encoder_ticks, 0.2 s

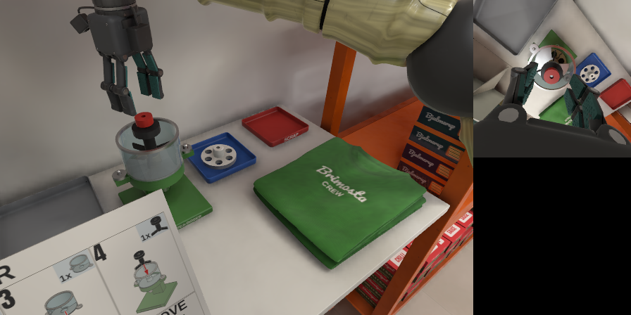R joints 129 5 63 53 134 97 7, 859 61 294, 0 1 -100, 57 -82 -1, 61. Torso joints 397. Base. Camera 314 109 558, 71 -32 -63, -43 -90 -2
3514,2104,2761,2651,3573,3151,2125,61,397,0,0,2048

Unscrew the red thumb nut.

3513,2109,2760,2663,3571,3143,2130,61,397,0,0,2048
